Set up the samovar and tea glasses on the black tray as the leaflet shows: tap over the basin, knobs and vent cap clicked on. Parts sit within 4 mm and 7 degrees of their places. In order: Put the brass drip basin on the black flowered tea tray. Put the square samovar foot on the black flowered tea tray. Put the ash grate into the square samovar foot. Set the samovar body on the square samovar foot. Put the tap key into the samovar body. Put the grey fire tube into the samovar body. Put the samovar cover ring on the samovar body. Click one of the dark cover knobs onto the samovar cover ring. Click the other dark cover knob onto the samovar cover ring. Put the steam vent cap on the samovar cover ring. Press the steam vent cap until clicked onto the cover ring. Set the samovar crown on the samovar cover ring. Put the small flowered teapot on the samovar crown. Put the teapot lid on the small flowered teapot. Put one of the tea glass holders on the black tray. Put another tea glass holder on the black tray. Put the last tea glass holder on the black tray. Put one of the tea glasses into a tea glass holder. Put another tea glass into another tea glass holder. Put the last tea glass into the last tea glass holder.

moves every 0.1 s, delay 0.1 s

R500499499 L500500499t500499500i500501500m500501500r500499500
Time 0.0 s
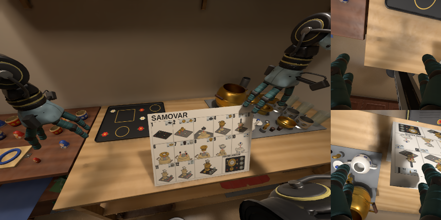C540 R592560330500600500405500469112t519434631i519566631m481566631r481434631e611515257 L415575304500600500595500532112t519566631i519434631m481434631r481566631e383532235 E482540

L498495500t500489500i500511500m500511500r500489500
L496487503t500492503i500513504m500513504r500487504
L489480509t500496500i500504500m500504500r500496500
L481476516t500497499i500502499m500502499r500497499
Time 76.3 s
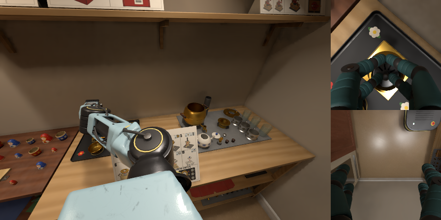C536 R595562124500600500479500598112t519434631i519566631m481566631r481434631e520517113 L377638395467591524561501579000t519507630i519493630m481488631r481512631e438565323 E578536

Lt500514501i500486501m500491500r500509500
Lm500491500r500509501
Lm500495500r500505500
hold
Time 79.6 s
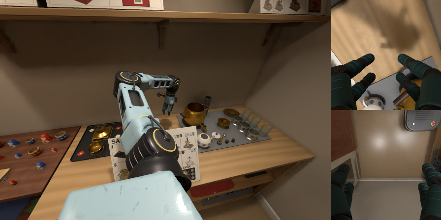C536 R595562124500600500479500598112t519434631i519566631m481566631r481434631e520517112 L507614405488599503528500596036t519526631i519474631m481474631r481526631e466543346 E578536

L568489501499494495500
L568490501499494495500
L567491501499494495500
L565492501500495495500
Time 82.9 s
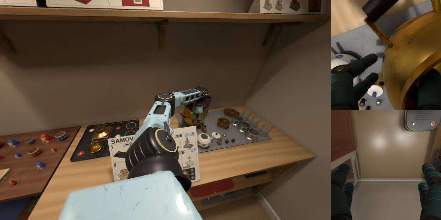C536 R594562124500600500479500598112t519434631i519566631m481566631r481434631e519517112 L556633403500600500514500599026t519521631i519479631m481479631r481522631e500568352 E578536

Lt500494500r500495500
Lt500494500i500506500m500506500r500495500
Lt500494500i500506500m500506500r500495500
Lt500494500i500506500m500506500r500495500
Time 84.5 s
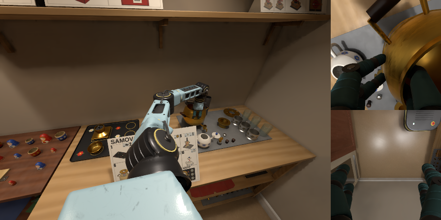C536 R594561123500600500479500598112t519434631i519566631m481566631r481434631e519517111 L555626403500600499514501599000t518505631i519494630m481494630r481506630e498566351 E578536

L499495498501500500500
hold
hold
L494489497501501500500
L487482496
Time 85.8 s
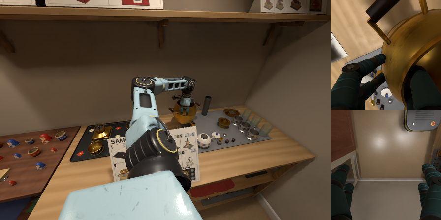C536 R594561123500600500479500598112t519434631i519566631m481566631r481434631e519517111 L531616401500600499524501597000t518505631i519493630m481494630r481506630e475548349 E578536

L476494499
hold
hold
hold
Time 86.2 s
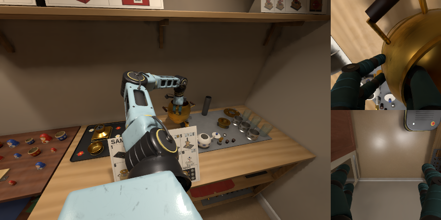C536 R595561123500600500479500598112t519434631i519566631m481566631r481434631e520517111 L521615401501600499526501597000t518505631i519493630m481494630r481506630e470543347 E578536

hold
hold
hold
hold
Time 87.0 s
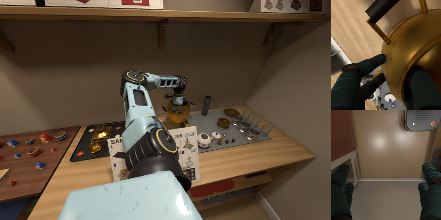C536 R595561123500600500479500598112t519434631i519566631m481566631r481434631e519517111 L521615401500600499526501597000t518505631i519493630m481494630r481506630e469542346 E578536

hold
L500494498504501499500
hold
B499500501
B490499511
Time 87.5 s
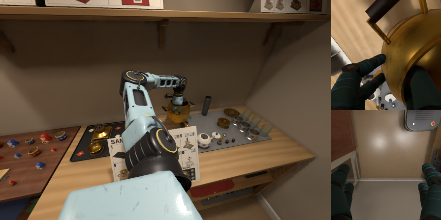C536 R595561123500600500479500598112t519434631i519566631m481566631r481434631e520517111 L521614401500600499527500596000t518505631i519493630m481494630r481506630e469542346 E578536

B476496528
Li499535474m499535474r499464469 B463494543
L490492497503499498500 B457493549
L493492498 B460494545
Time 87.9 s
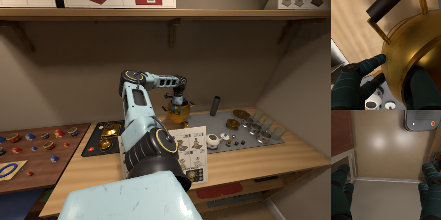C536 R593562123499600500479500598112t519434631i519566631m481566631r481434631e516517111 L519615400500600499527501596000t518505631i519493630m481494630r481506630e465541345 E578536

B473496530
B490498512
hold
hold
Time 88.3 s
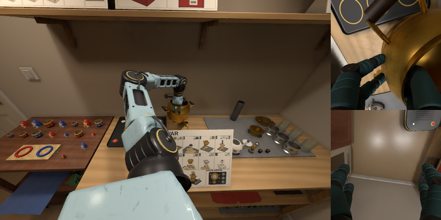C536 R596561123501600500479500598112t519434631i519566631m481566631r481434631e524517112 L522614401501600500526500597000t518505630i519493630m481494630r481506630e473542347 E578536

hold
L492493498504500498500
L492492497
hold
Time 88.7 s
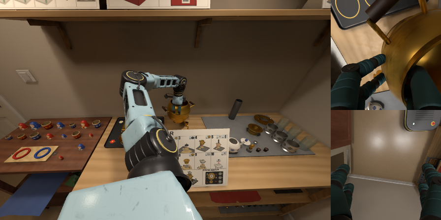C536 R594561123500600500479500598112t519434631i519566631m481566631r481434631e518517111 L520615401500600499527501596000t518505631i519493630m481494630r481506630e468542346 E578536

hold
L503495499504500499500
L501495499
hold
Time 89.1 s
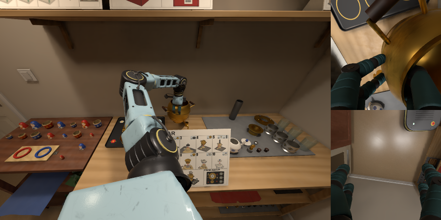C536 R595561123500600500479500598112t519434631i519566631m481566631r481434631e519517111 L521614401501600500527500596000t518505631i519493630m481494630r481506630e468542346 E578536

hold
L490487497503501499500
L482480497503502499500t501473482i499535474m499534474r499463468
L468474498504504499500i499535475m499534475r499463469
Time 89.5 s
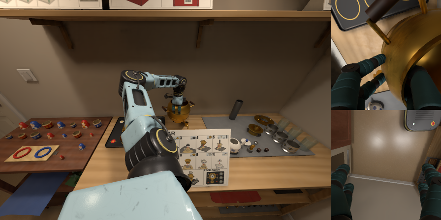C536 R594561123500600500479500598112t519434631i519566631m481566631r481434631e520517111 L521614401501600501527499596000t518505631i519493630m481494630r481506630e468541346 E578536

L456471498504505499500
L445470499504506498500
L440471499504506498500
L438473499504506499500i499535475m499534475r499463468
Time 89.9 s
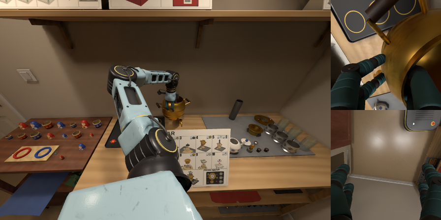C536 R594561123500600500479500598112t519434631i519566631m481566631r481434631e519517111 L507607401502600501532498595000t518505631i519493630m481494630r481506630e460535340 E578536

L438474500504507499500e473492478
L437475500503507499500e475497480
L437476501503507499500
L435478501504506499500
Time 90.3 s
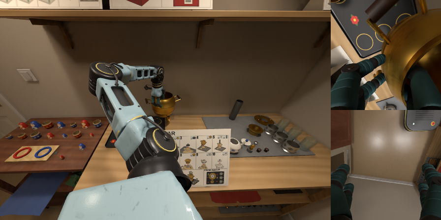C536 R595561123500600500479500598112t519434631i519566631m481566631r481434631e520517111 L489600401502600502539497592000t518505631i519493630m481494630r481506630e451532332 E578536

L436479501504506498500i499535475m499534475r499463468
L436480500504506498500i499535475m499534475r499463468
L436481499504507498500i499535475m499534475r499463468
L435483497504507499500i499535475m499534475r499463468
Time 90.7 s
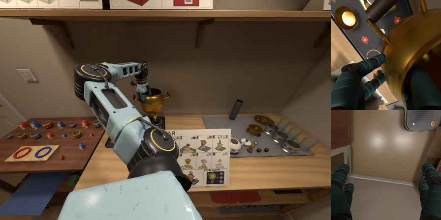C536 R595561123500600500479500598112t519434631i519566631m481566631r481434631e520517111 L467594402503600503546496589000t518505631i519493630m481494630r481506630e445532326 E578536

L435486495504507499500t502473482i499535475m499534475r499463468
L435489492504507499500i499535475m499534475r499463467
L436492490504507498500i499535475m499534475r499463467
L438500488503506498500t501473482i499535475m499534475r499463467
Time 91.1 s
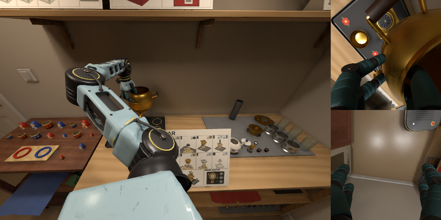C536 R595561123500600500479500598112t519434631i519566631m481566631r481434631e520517111 L442590401504600504554495584000t519505631i519493630m481494630r481506630e442533322 E578536

L442510487503506498500i499535475m499534475r499463467
L453524489503505499500i499535475m499534475r499463467
L466534491503504499500i499535475m499534475r499463467
L481535495i499535475m499534475r499463467
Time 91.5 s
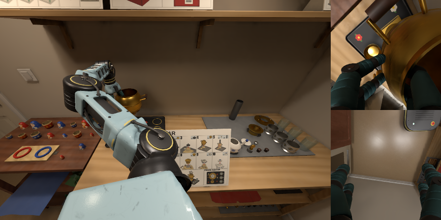C536 R595561123500600500479500598112t519434631i519566631m481566631r481434631e521517112 L422595398506600504560493580000t519505631i519493630m481494630r481506630e439539321 E578536

L491530497i499535475m499534475r499463467
L498517498i499535475m499534475r499463467
Li499535475m499534475r499463467
Li499535475m499534475r499463467
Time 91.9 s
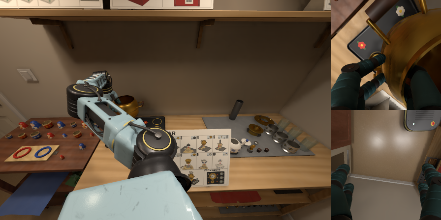C536 R595561123500600500479500598112t519434631i519566631m481566631r481434631e521517111 L417607397505600504561494579000t519505631i519493630m481494630r481506630e438545321 E578536

Li499535475m499534475r499463467
Li499535475m499534475r499463467
Li499535475m499534475r499463467
L503496499504501498500i499535476m499534476r499463467
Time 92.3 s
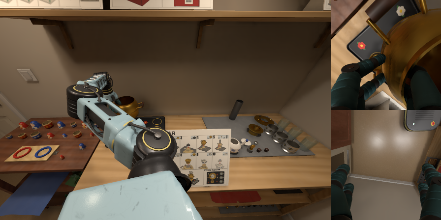C536 R595561123500600500479500598112t519434631i519566631m481566631r481434631e521517112 L417608397505600504561494579000t519505631i519493630m481494630r481506630e438545322 E578536

L506499499505501497500i499535476m499534476r499463467
L507502499505501497500i499535476m499534476r499463467
L505504499i499535475m499534475r499463466
L502506498i499535475m499534475r499463466e499510501
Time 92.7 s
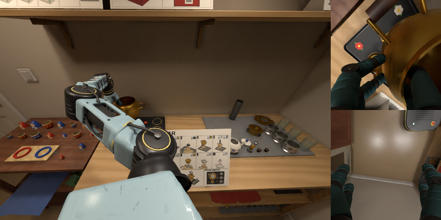C536 R595561123500600500479500598112t519434631i519566631m481566631r481434631e521517112 L418609397506600506562492578000t519505631i519493630m481494631r481506630e437545320 E578536

Re500499500 L501507499i499535475m499534475r499463466e499511502
L501507499i499535476m499534476r499463467e499511501
Re500495499 L501506498i499535476m499534476r499463467e499507501
L501504497i499535476m499534476r499463467e499506500
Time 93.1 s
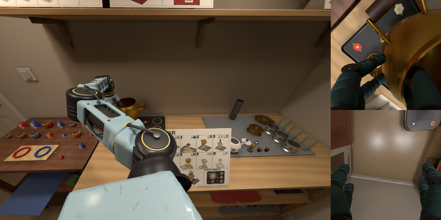C536 R595560123500600500479500598112t519434631i519566631m481566631r481434631e521516112 L418612397506600506562492578000t519505631i519493630m481494631r481506630e437547321 E578536

Re500495499 Li499535476m499534476r499463467e499504501
Re500497500 L501501499501500500500i499535476m499534476r499463467
L502500500499500502500i499535476m499534476r499463466e503500507
Re500496497 L502500500498500503500i499535476m499534476r499463466e504501508
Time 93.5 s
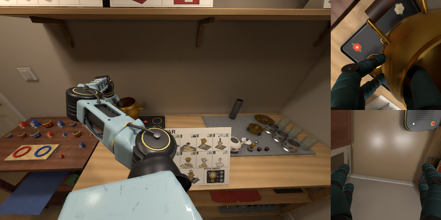C536 R595560124500600500479500598112t519434631i519566631m481566631r481434631e520516113 L418612398506600507562491578000t519505631i519493630m481494630r481506630e437547322 E578536

Li499534476m499534476r499463466
Li499535476m499534476r499463466
Li499535476m499534476r499463466
Li499535476m499534476r499463466
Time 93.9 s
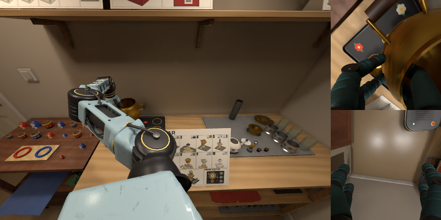C536 R595561124500600500479500598112t519434631i519566631m481566631r481434631e520516113 L418613398504600505562494578000t519505631i519493630m481494630r481506630e437548322 E578536

Li499535476m499534476r499463466
L501504500497500501500t501479487i499527483m499527483r499469476
Lt500493497i500510496m500510496r500488494
Lt500501500i500499500m500499500r500501500
Lt500503500i500497500m500497500r500503500
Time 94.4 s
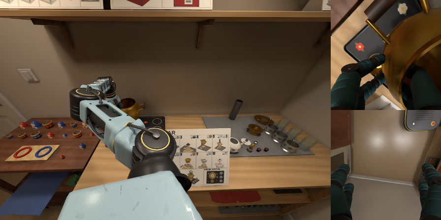C536 R595561124500600500479500598112t519434631i519566631m481566631r481434631e520516113 L418614398503600503562496579000t519505631i519493631m481494631r481506630e438548324 E578536

L501503501500501500500t500505500i500495500m500495500r500505500
Lt500518500i500483500m500482500r500517500
L500500500t500520500i500478499m500482500r500520500
Lt500515500i500485500m500486500r500514500
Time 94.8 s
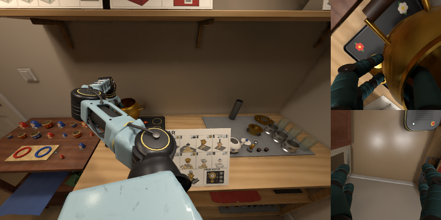C536 R595561124500600500479500598112t519434631i519566631m481566631r481434631e520516113 L418615398503600502562496578009t518512631i519487631m481488631r481513631e438548323 E578536

Lt500506500i500494500r500506500
Li500501500
L501498500
L501491502499500501500
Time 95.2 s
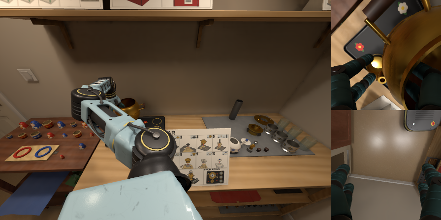C536 R595561124500600500479500598112t519434631i519566631m481566631r481434631e520516113 L418615398503600503562496578037t518527631i519473631m481474631r481526631e438548324 E578536

L502482504
L503474505498499502500
L502470505
L502468504
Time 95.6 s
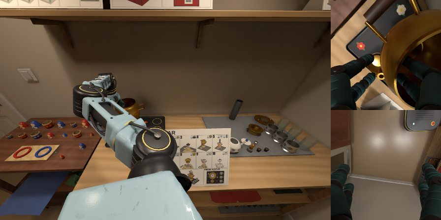C536 R595561124500600500479500598112t519434631i519566631m481566631r481434631e520516113 L419608399501600501562498579037t518527631i519474631m481474631r481526631e439546325 E578536

L502467503
L501467501
L502468500t500503500i500497500m500497500r500503500
L511473499500502501500
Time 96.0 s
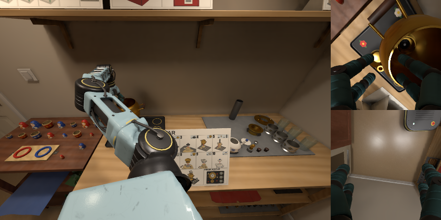C536 R595561124500600500479500598112t519434631i519566631m481566631r481434631e520516113 L419597400501600501562499579037t518527631i519474631m481474631r481526631e442542327 E578536

L523478498501504502500t500502500
L539484497501506502500
L552488497502506502500
L561491496502507502500e496485487
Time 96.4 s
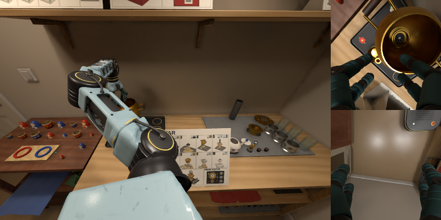C536 R595561124500600500479500598112t519434631i519566631m481566631r481434631e520516113 L426591400499600501564500576042t518529631i519471631m481471631r481529631e442536324 E578536

L565493494502507502500
L566495492502508501500
L565496489502508501500
L565497486503509501500
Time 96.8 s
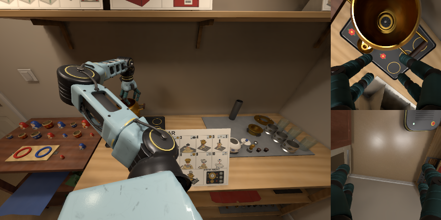C536 R595561124500600500479500598112t519434631i519566631m481566631r481434631e520516113 L449588398495600505572500570042t518529631i519471631m481471631r481529631e441531320 E578536

L564497483503510502500
L564497480503511502500
L563496477503511502500e501498501
L562495475503510501500e497513507
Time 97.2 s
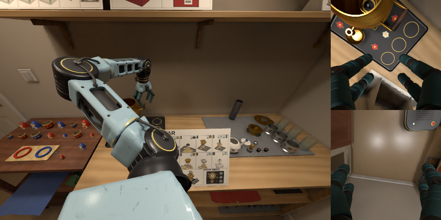C536 R595561124500600500479500598112t519434631i519566631m481566631r481434631e520516113 L471587393493599509579500561042t518529631i519471631m481471631r481529631e442526319 E578536

L561493475503509501500e498518511
L560492475503509501500e504512514
L560491475503509501500e511503516
L560492474503509501500e516499519
